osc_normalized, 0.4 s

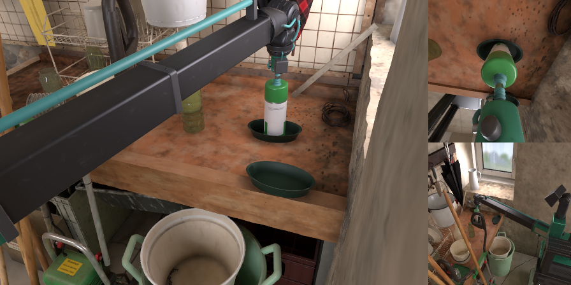R 353 1016 925, -3 9 -100, 90 43 1, 0. Camera 529 153 1364, -33 74 -59, 93 36 -6

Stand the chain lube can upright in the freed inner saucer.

[-0.001, 0.000, 0.000, 0.000, 0.000, 0.000, -1.00]
